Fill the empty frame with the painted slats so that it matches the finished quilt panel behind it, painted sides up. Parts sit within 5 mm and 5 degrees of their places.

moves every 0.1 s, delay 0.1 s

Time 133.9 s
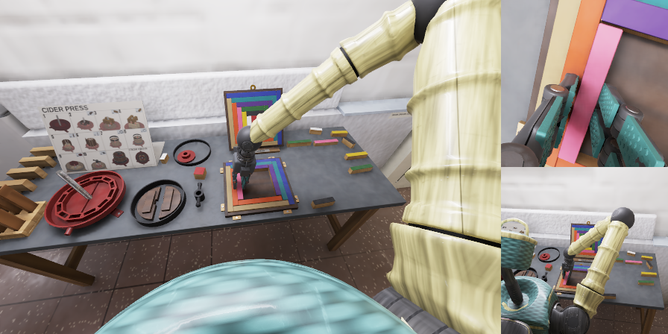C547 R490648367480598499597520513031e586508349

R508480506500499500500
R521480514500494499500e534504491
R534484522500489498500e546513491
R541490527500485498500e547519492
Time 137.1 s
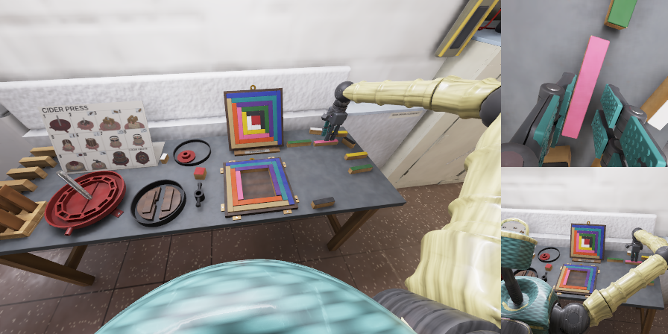C547 R604643442500600500488500599030e642546334

R499508499
R500516498
R500518498
R500515499
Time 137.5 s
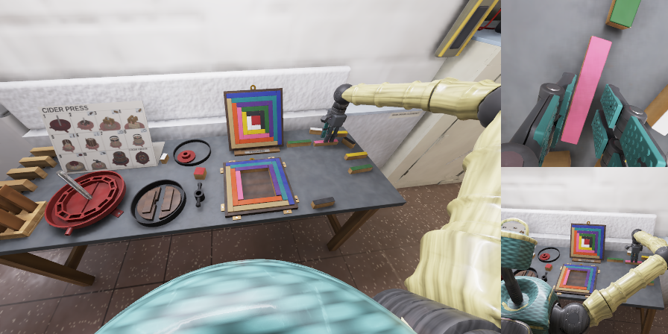C547 R604647441500600501488499599030e642547335

R499508500
hold
hold
R500499499500500499497
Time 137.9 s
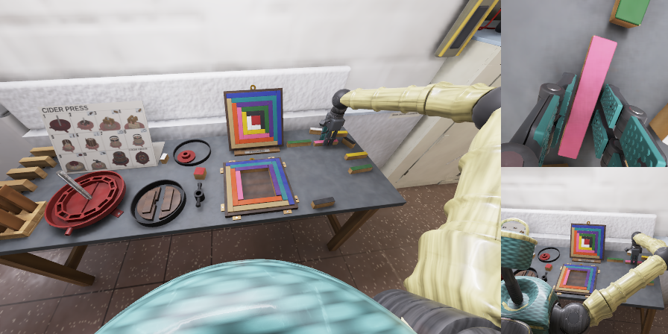C547 R604651441500600501488499599030e641549336

hold
hold
R500499500500500500488
hold
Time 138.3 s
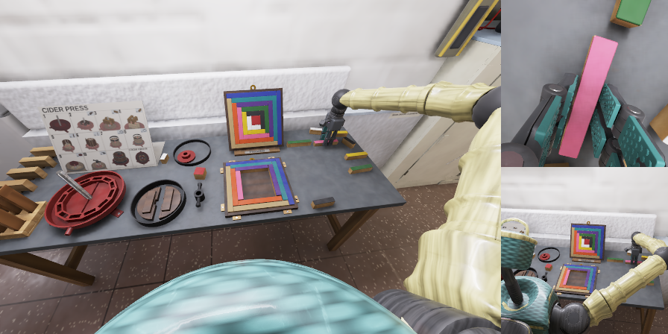C547 R604651441500600500488500599024e641549336

hold
hold
R499497499500500500492
R498487498
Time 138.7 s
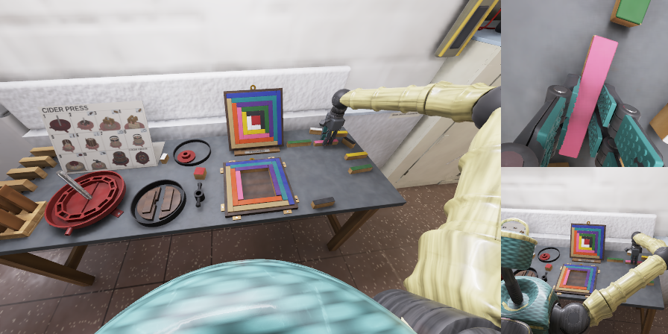C547 R604651441500600500488500599021e641548336

R495475495e505491492
R484468487e507486488
R473469477500500499500e507483487
R466477470
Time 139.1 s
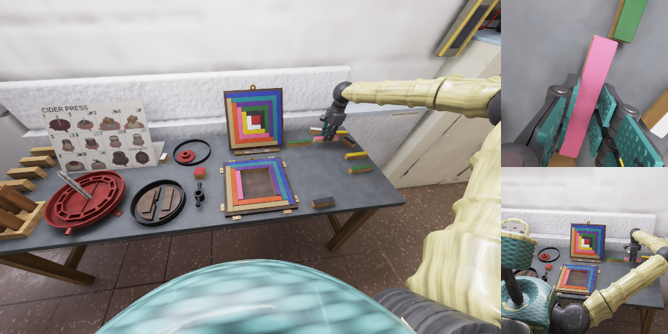C547 R598639436501600501488499599021e644542331

R462487466
R461494465
R460498465500500500500e501491495
R460499465e500493497
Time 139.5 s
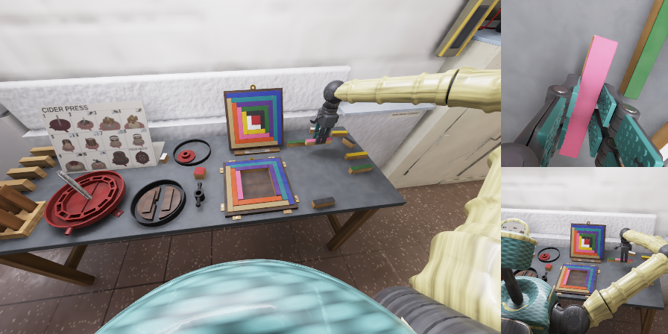C547 R582636421502600502488499599021e645536327

R460500464499500499500e497493500
R460500465
R460500465
R460500464e491490504
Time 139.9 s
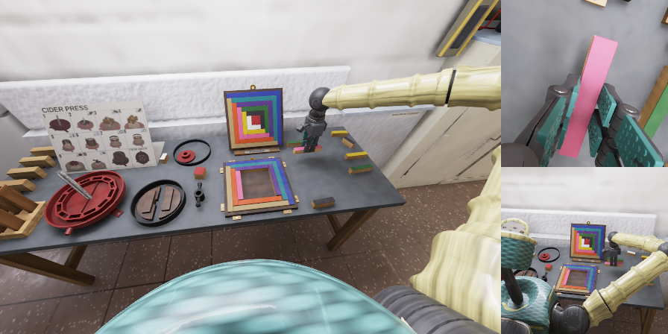C547 R565636406503600501488499599021e643532328

R460500464500500500500e489491506
R461500465e486491508
R460499465e484489509
R460499465499500500500e482490511
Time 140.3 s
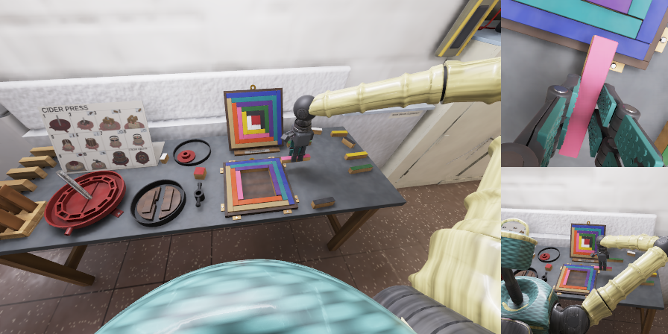C547 R547636390504600502488499599021e637527331

R460500465e479490513
R461501465500500499500e478489513
R461500465e474489514
R460500465e471489515
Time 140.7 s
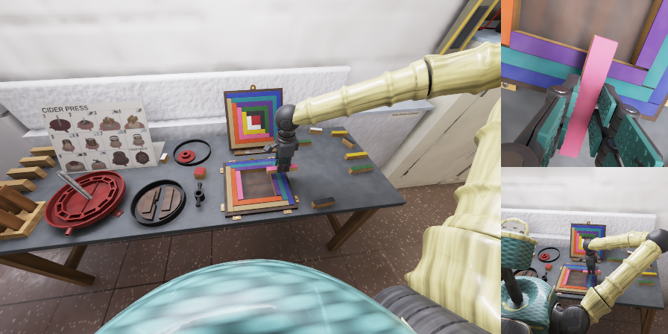C547 R530636375505600502488498599021e627522337

R460501466499500500500e468489516
R461503466e466491517
R464505468e466493516
R474509477e473497513
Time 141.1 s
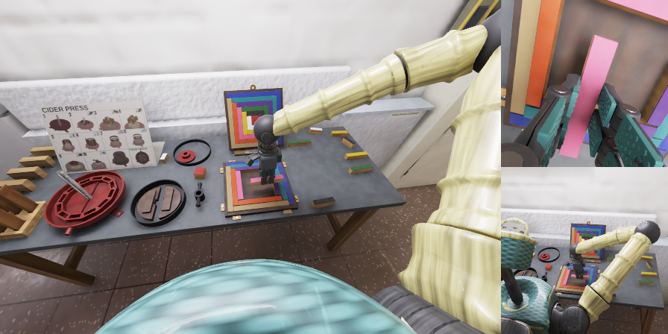C547 R514638360506600502488499599021e612518344

R485512486e482502510
R493508494e492504506
R498503499500500500500e499504503
Re500502501
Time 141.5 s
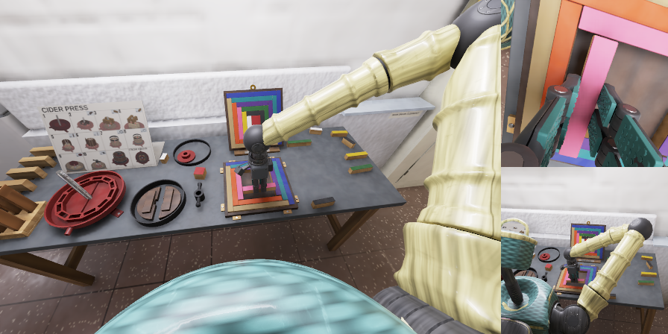C547 R510641356506600501488499599021e607519347

hold
hold
hold
R500504500
R500508500
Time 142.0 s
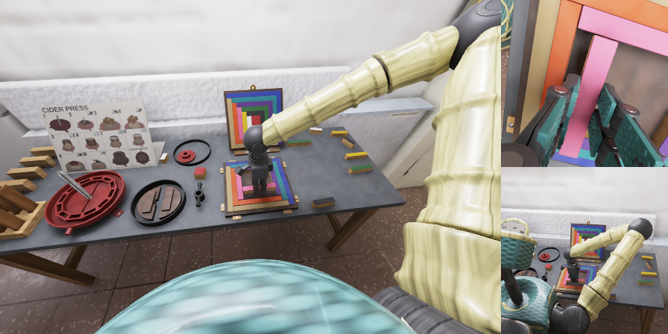C547 R510642357506600501488499599021e607519347

R499507500
R499503500500500501500
R499502499500500502500
R500504499500500503500
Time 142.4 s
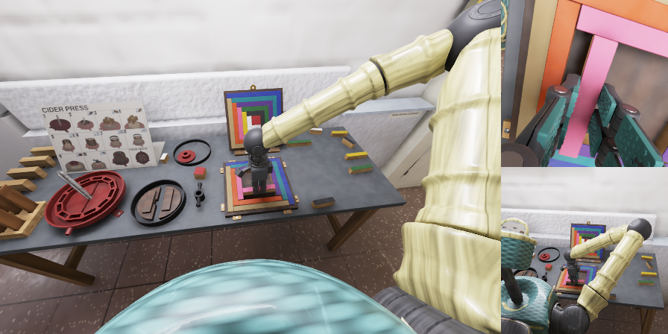C547 R509644357504600501488499599021e607520348

R501511500499500504500
R502516500499500504500
R502513500
R500505500500500500510
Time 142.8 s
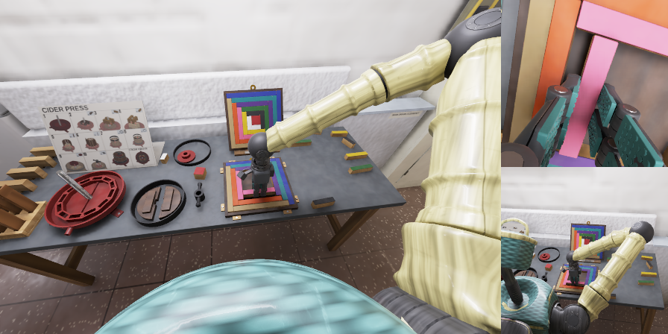C547 R510649357499600500488500599021e609524349

R499501500500500500505
hold
hold
R500499500499500500500
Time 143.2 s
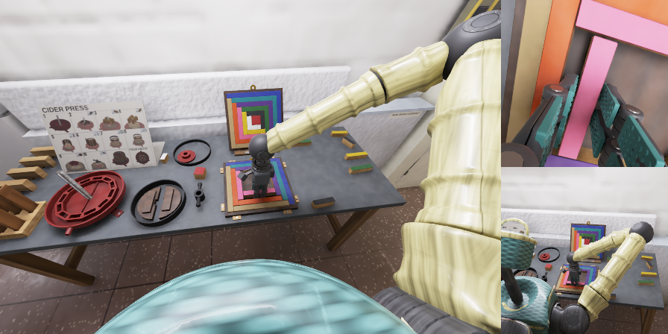C547 R510650357499600500488500599026e609525349

R499496501492500498500e503507502
R500494501486500498500e502513504
R501497494487500499500e503511503
R501499487491500499500e502507502
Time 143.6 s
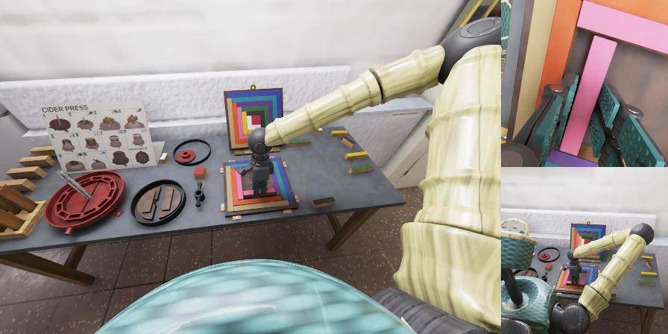C547 R510648356501599485488515598026e610528350

R501500487495500499500
R500500493
hold
hold
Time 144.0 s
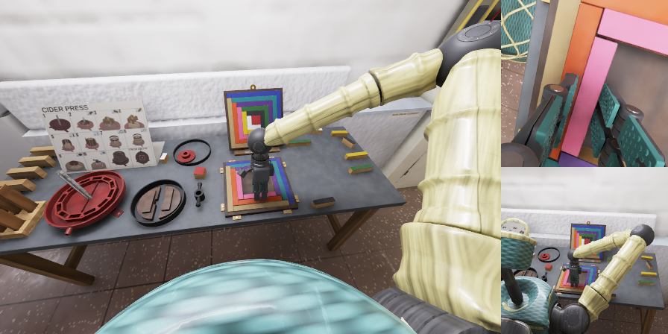C547 R510648353502598481488519597026e610529350

R500498500500500500504
R500495502
R501486502
R503477503501500500500
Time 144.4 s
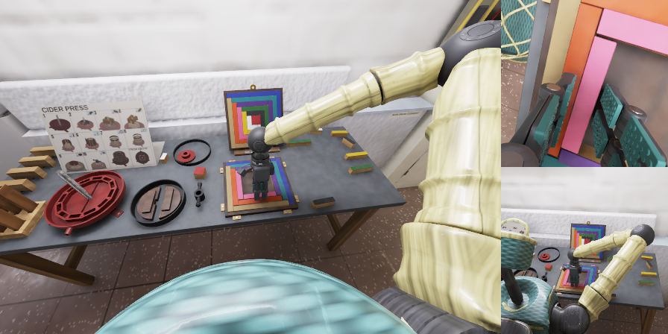C547 R511645353502598481488519597030e611527349

R511473515502500500500e516492487
R519475530502500500500
R526483540502500500500
R528491543503500500500e521504488
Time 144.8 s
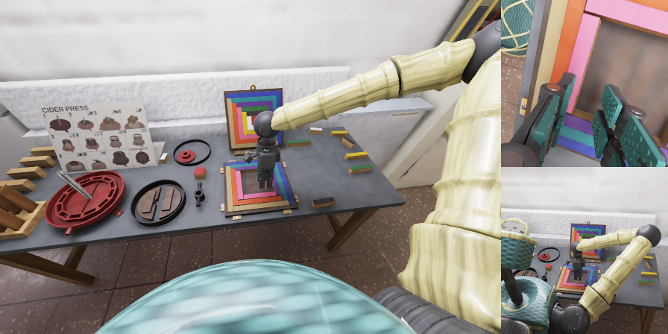C547 R518635364501599484488516598030e620525343

R528496544503500500500e519508491
R529499544503500500500e514508494
R528500544503499500500e512507495
R529500545503499500500e511508496
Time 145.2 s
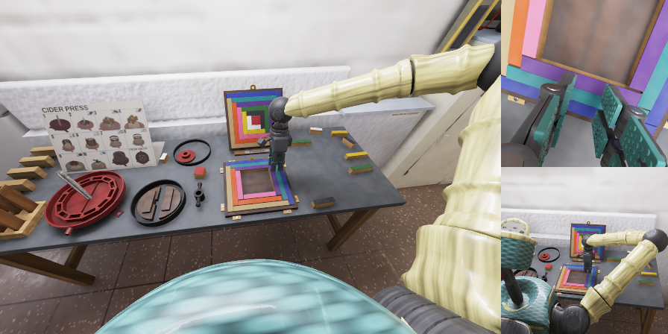C547 R531634384501599488487512598030e627528339

R528500545504500500500e508508498
R528500545e506507499
R529501545503500499500e504507500
R528501544504500499500e503508501
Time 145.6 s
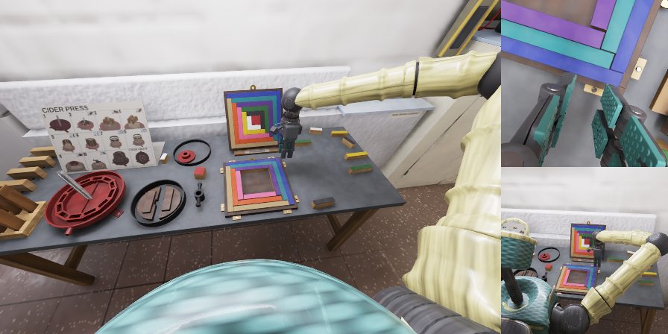C547 R544634403501600491487509599030e630532339

R528500544504500500500e502508502
R528500545504500500500e501508503
R528501545504500500500e499509505
R528503544504500500500e497510506
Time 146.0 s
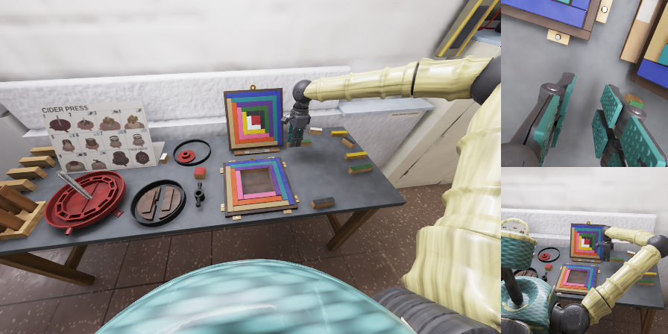C547 R556634423500600496487504599030e631536340

R527507543504500500500e495512508
R525512540e494514509
R516517527503500500500
R506519512
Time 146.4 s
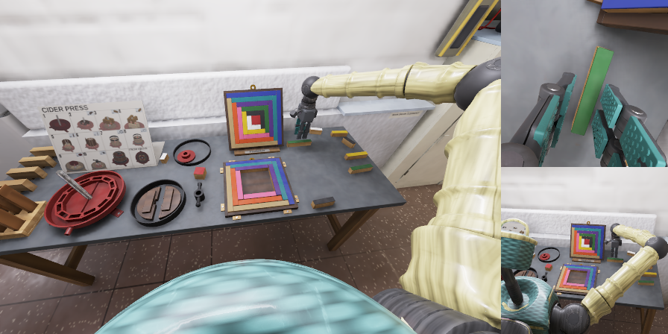C547 R567639439499600499487501599030e629541344

R500511502
R499503500
hold
hold
R500509499500500499500
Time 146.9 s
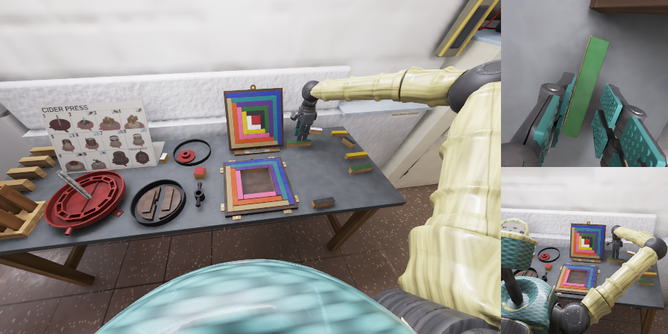C547 R567642440500600501487499599030e628542344

R500518499
R500520499
R500515499e500509503
R499508499
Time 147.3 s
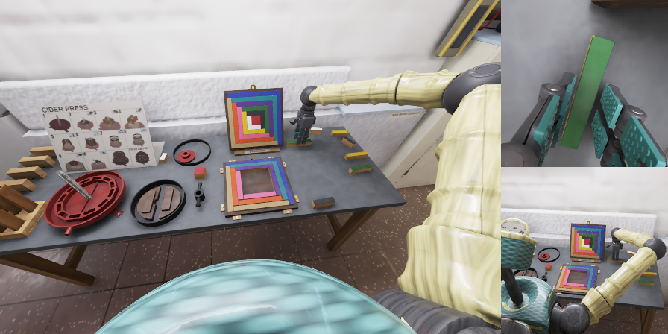C547 R568649439500600500487500599030e627545346

hold
hold
R500499500500500500497
hold
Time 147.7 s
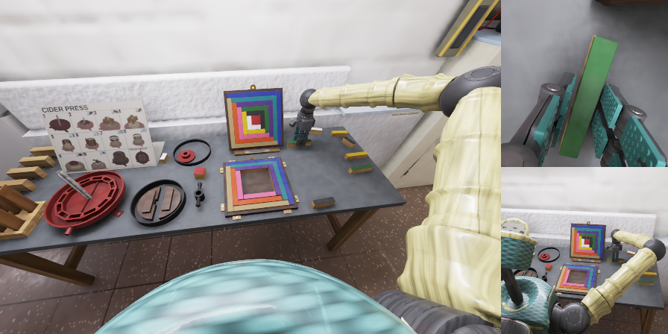C547 R568650439500600500487500599030e627546346

hold
R499499500500500500489
hold
hold
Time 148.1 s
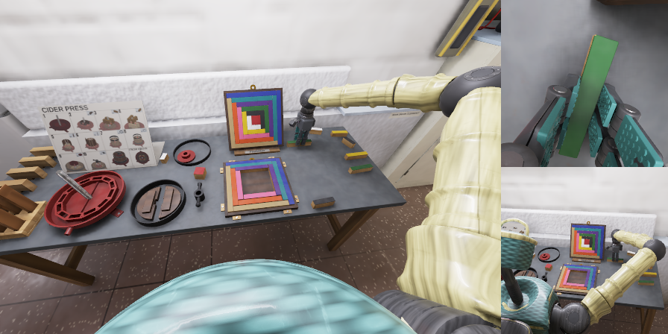C547 R567650439500600500487500599021e627546346

hold
R500497499501500500492
R500487498501502500500
R501476495500505500500
R503469485499510499500
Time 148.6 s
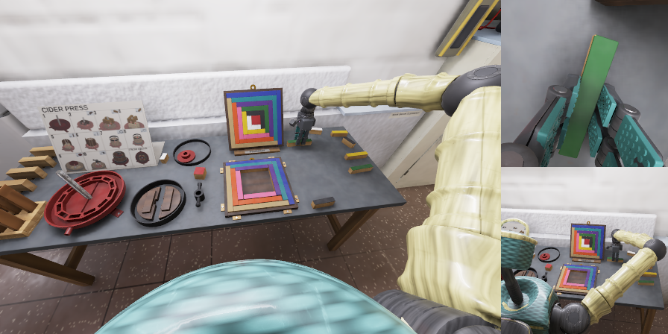C547 R568647439500600501490499599021e628543344

R506468474500515499500e519481479
R509476464500518499500e525484474
R510486462499518500500e524489475
R504495482499518500500e509493489
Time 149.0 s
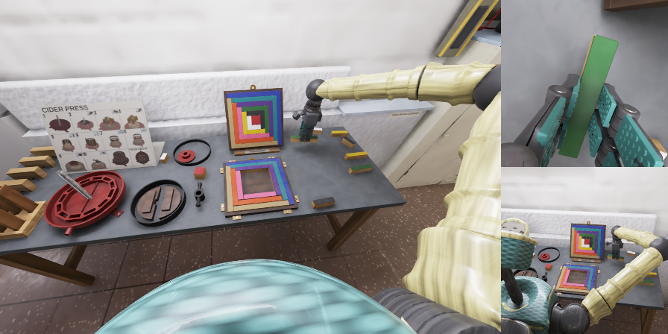C547 R571635427501600502513498599021e638536334

R498499501499518499500e494496504
R497500495499518499500
R501500477500518499500
R500498462500518500500
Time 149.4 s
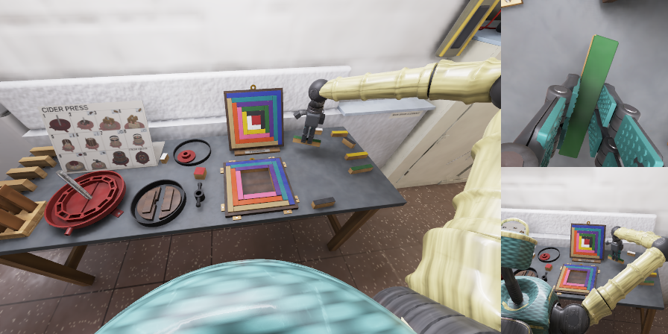C547 R571635422502600500539499592021e639533332

R491498457499518500500e514493483
R480500459499518499500e507492489
R473500463499517499500e498491497
R467500467499517500500e491487502
